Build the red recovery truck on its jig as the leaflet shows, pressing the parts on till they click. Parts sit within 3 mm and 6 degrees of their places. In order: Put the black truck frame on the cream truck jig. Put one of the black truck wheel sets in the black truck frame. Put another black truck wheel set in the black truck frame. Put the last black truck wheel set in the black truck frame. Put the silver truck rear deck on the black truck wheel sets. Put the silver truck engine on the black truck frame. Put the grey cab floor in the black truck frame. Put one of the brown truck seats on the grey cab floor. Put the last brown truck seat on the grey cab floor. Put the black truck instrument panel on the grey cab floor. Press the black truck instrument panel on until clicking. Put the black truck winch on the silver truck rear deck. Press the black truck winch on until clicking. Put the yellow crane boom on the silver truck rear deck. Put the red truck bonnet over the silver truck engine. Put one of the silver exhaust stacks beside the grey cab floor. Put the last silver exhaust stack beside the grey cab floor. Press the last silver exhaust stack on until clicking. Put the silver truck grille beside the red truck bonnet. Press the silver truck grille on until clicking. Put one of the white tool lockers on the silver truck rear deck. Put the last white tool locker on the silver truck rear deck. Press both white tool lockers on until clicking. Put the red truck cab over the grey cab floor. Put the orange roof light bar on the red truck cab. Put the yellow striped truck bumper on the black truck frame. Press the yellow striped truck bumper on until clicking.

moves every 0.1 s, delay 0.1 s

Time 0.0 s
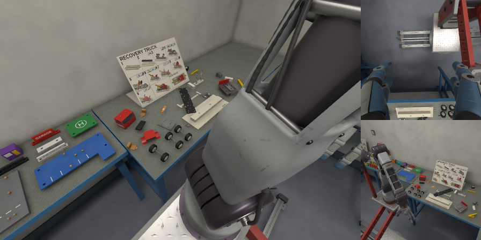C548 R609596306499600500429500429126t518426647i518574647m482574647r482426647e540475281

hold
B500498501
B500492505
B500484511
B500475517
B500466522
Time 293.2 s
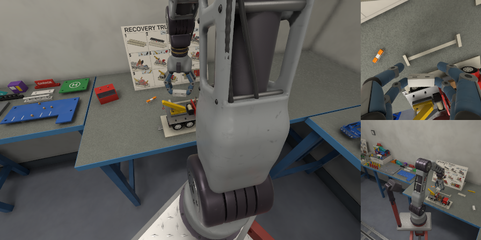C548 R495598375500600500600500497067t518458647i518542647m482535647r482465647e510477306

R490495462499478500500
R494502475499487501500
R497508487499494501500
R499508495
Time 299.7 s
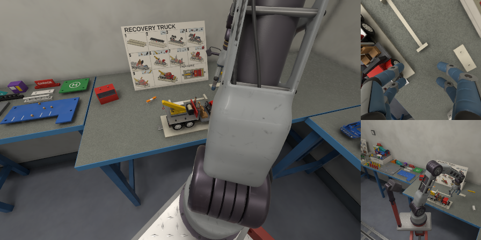C548 R543600389489599491529512595067t518458647i518542647m482542646r482459647e530484321

R563510512502465506500
R563510510503466507500
R562511508503467507500
R560510505503471506500
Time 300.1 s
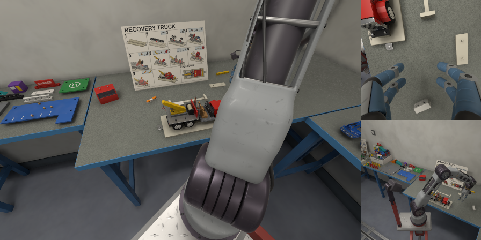C548 R568604394484598488479509597067t518458647i518542647m482542646r482459647e544493330

R556509504503474505500
R548508503503480504500
R538509503502484503500
R523511501501491502500
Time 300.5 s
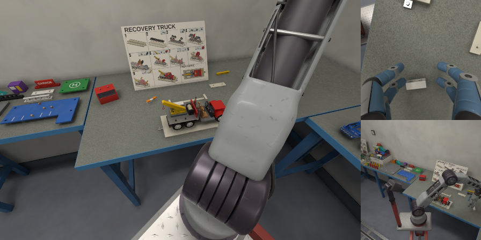C548 R591608396481597486445502584067t518458647i518542647m482542646r482459647e558502336

R512513499500496501500
hold
R501504500
hold
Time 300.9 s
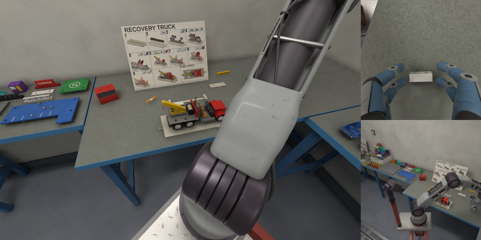C548 R597612396480597485438500579067t518458647i518542647m482542646r482459647e562507338

hold
hold
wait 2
R500501500
R500504499
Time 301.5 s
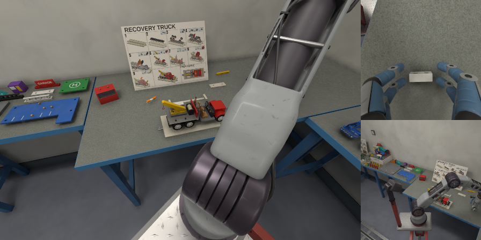C548 R597612396480597485439500579067t518458647i518542647m482542646r482459647e562507338

R499507499
R499510499
R499509500
R499508499
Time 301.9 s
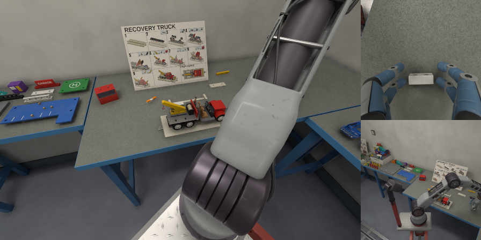C548 R597616396480597485439500579067t518458647i518542647m482542646r482459647e563508338

hold
R499503500
hold
R500501500
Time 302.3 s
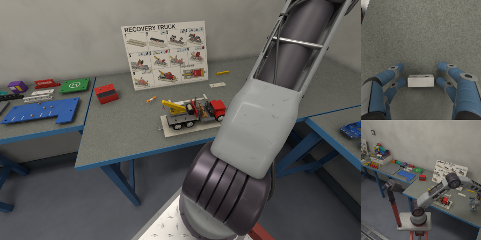C548 R597617396480597485439500579067t518458647i518542647m482542646r482459647e563508339

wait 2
Rm500493500r500508500
hold
Rm500493500r500508500
Rm500494500r500506500
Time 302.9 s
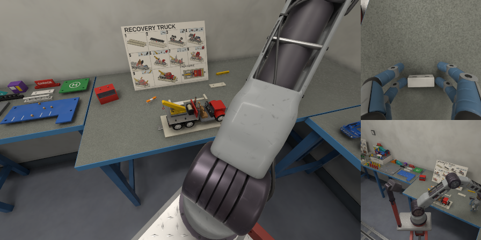C548 R597617396480597485439500579067t518458647i518542647m482538647r482463647e563508339

Rm500494500r500508499
Rm500493500r500508499
Rm500492499r500508499
Rr500508499
hold
Rm500492499
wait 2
R499492499
R496484498500499500500
R486479492501496499500
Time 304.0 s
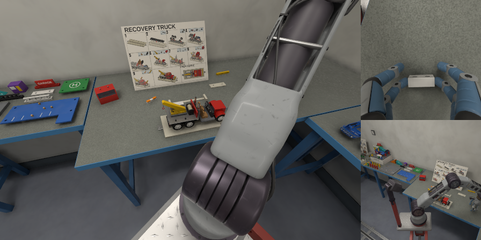C548 R597617396480597485439500579067t518458647i518542647m482536647r482466647e563508338

R474481485501493499500
R462480477501489499500
R454481472501486500500
R447480469501483500500
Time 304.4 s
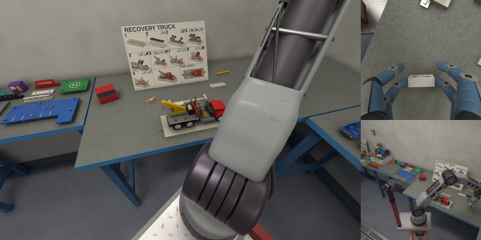C548 R588609390483597484432500573067t518458647i518542647m482536647r482466647e555498332

R445480467501482500500
R444479467500481499500
R444479467500480499500
R444479468500479500500
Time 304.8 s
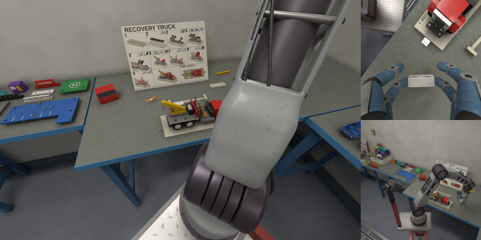C548 R566601377488598482416499554067t518458647i518542647m482536647r482466647e540485319

R444479467500479501500
R444479467499479500500
R444478467499479500500
R444478468498479501500
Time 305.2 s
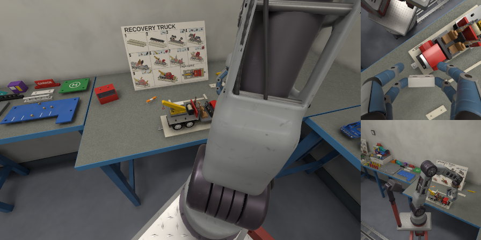C548 R544592364494598480404500527067t518458647i518542647m482536647r482466647e526476302

R445477467498479501500
R445476468498480501500
R445475468498482501500
R444477468497483501500
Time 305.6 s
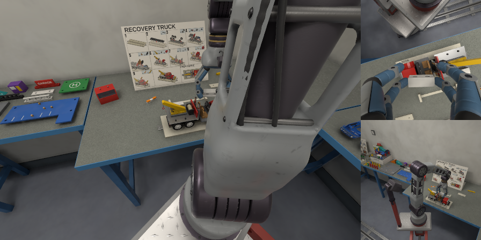C548 R522583350501598478400500498067t518458647i518542647m482536647r482466647e517472284

R446483469498485501500
R458507476498489502500
R473533484498494502500
R486546493498497501500
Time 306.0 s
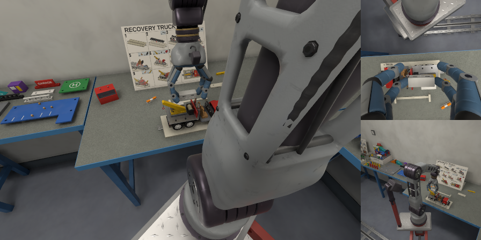C547 R502578339505597477403500477067t518458647i518542647m482536647r482466647e517472273

R494542497
R499532500
R500523500
R500512501
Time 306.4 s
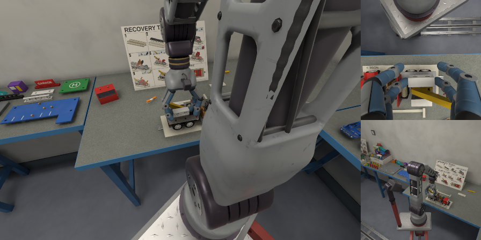C548 R498595336506597475403499475067t518458647i518542647m482536647r482466647e514472283

hold
hold
hold
hold
hold
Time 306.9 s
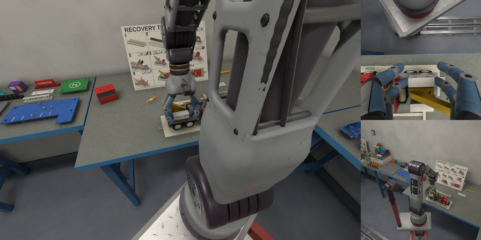C548 R498598336505597475403499475067t518458647i518542647m482536647r482466647e513473286

hold
R500502500
R500504500
R500506500
R500507500
R500506501
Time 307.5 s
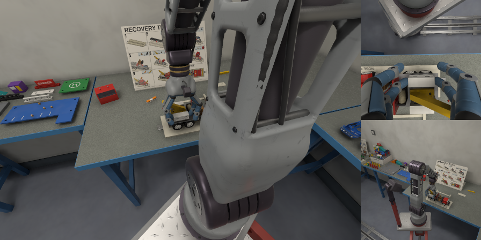C548 R498599336505597475403499475067t518458647i518542647m482536647r482466647e513473287

R500504500
hold
hold
hold
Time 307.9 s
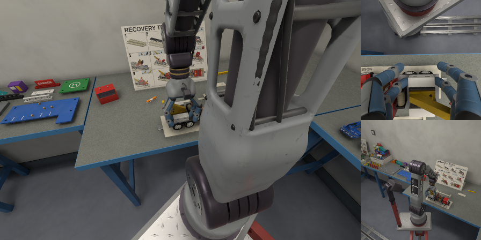C548 R498601336505597475403499475067t518458647i518542647m482536647r482466647e513473288

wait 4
R500501500
R500502500
R500502500
hold
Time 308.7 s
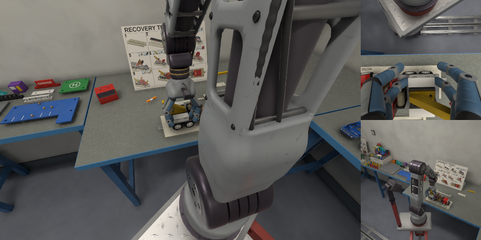C548 R498601336505597475403499475067t518458647i518542647m482536647r482466647e513473288

hold
Rm500507500r500493500
Rm500508500r500492500
Rm500508500r500492500
Rr500494500
Rm500499500r500494500
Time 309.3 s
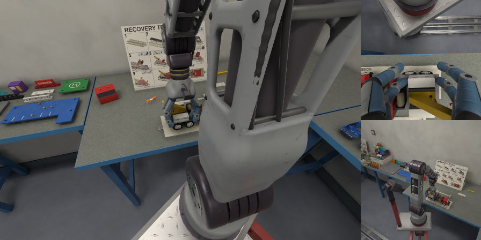C548 R498601336505597475403499475067t518458647i518542647m482542647r482461647e513473288

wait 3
Rm500499500r500496499
Rr500497499
hold
hold
R501492500r500497500
R500486500r500497501
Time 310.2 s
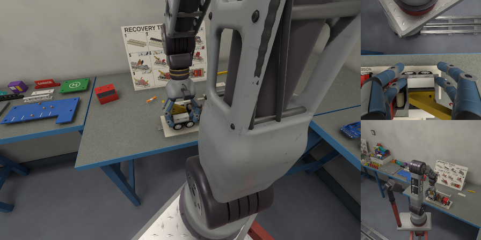C548 R498601336505597475403499475067t518458647i518542647m482541647r482460647e513473289

R500488500500501500500
Rr500501500
R500499500
hold
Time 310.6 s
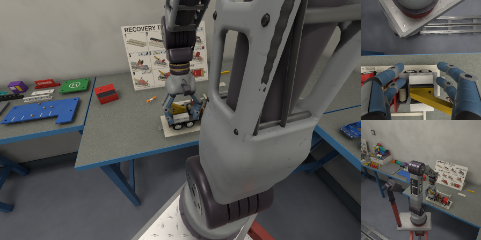C548 R498597336505597475403499476067t518458647i518542647m482541647r482458647e513473285

hold
R500493500t500504500i500496500m500497500r500503500
R500484500500501500500t500505500i500495500m500495500r500505500
R500476500502508498500t500505500i500495500
R500473501503517496500t500504500i500495500m500495500r500505500
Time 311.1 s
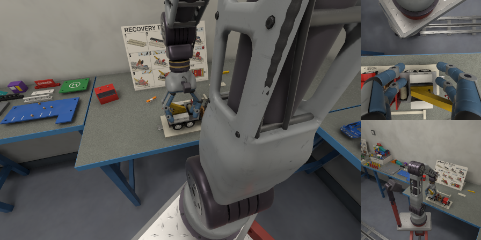C548 R498594336505597475403499476062t518461647i518539647m482539647r482461647e514472283

R500471503505528495500t500509499i500487498m500487498r500513498
R499472507507536494500t500501500i500499500m500499500r500501500
R496479514508542494500t500500501i500501500m500501500r500499500
R493489521508544494500t500497501i500504501
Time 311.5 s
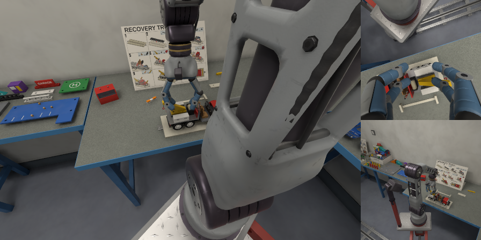C548 R498583338504598481401506511046t518468646i518530646m482530646r482470646e517472273

R493503524508545496500t500499500
R494515520508545497500
R497524513508543498500
R498526506507540498500
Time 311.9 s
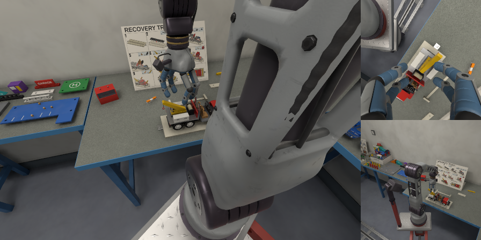C548 R495583347501599490426508567053t518465647i518534647m482534647r482466647e516472276

R499525502506534500500
R499523501505527500500
R500519500503518500500
R500516500502510500500
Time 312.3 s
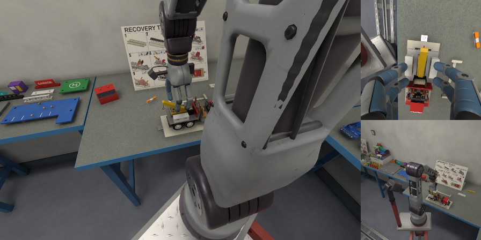C548 R495593349500600497467502594053t518465647i518534647m482534647r482466647e515472279

R500511500
R500508500
R500507500
R500508500
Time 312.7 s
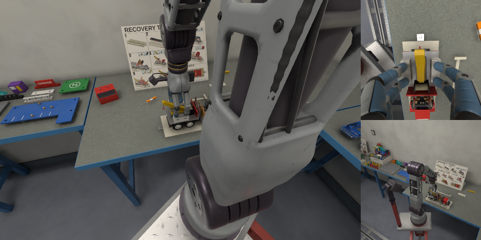C548 R495598349500600499475501597053t518465647i518534647m482534647r482466647e514472282

R500512500
R500515499
R500518499t500501500i500501501r500501501
R501520499i500502501m500502501r500502501
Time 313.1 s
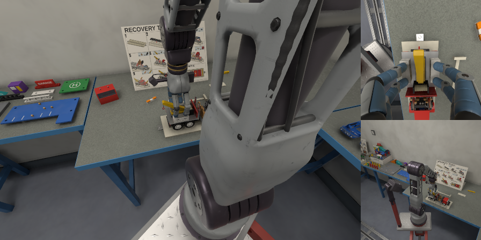C547 R494599349500600500475500597052t518464646i518533646m482533646r482464646e514472283

R501520499i500502502r500502502
Rt500505500i500495501m500494501r500507501
Rt500511498i500485498m500485498r500516498
Rt500518497i500476495m500476495r500525495
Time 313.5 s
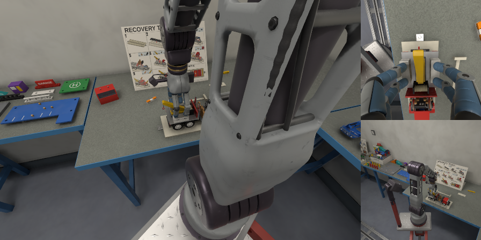C547 R494599349500600499475501597053t518464646i518533645m482533645r482464645e514472284

Rt500519496i500475494m500475494r500527494
Rt500514498i500481496m500482496r500525496
R499517504i500495500m500495500r500513500
Rt500497504i500519505m500517505r500484505
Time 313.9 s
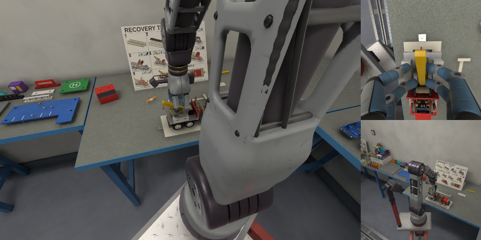C547 R495600348500600496475504597025t518472643i518513641m482515642r482487641e513473285

Rt500492505i500527506m500525506r500478506
Rt500491505i500523504m500524504
Rt501490506i500519503m500523503r500482503
Rt501489505i500521502m500525502r500479503
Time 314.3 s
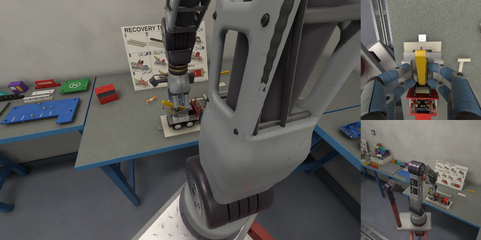C547 R494600348499600495475504597034t518472644i518522645m482521644r482480644e513473286

Rt501487505i500523502m500528502r500477503
Rt501486505i500525502m500530502r500475503
Rt501486505i500525503m500531503r500475503
Rt501489505i500523503m500528503r500478503
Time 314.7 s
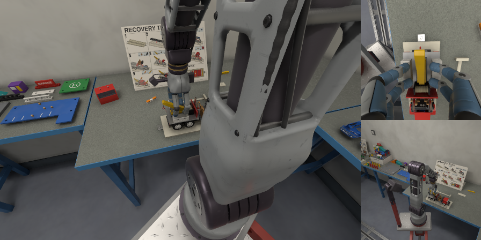C547 R494599349499600496475503597039t518471646i518526644m482525644r482472645e513473285

R500514501t501484504i500527502m500532502r500479502
R500506501t501478503i500532501m500537500r500479501
R500499502t501472501i500538499m500543498r500479499
R501492499t500470498i500531496m500537495r500496499
